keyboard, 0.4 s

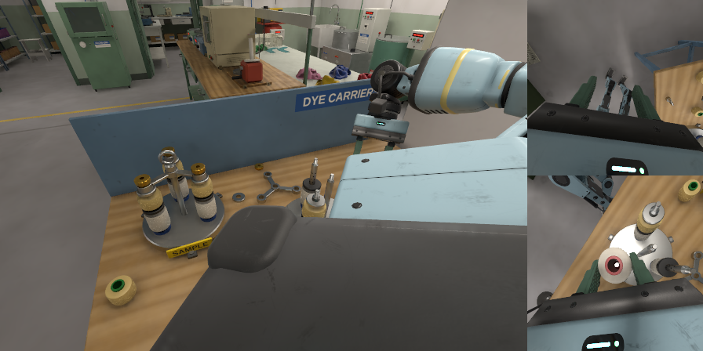R 251 335 457, -20 86 -47, -92 0 39, 50. L -386 260 -191, 0 100 0, 11 1 99, 64. Base. Head -66 38. Camera 577, 0 61 79, 100 0 0

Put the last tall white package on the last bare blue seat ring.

R> f57 x1
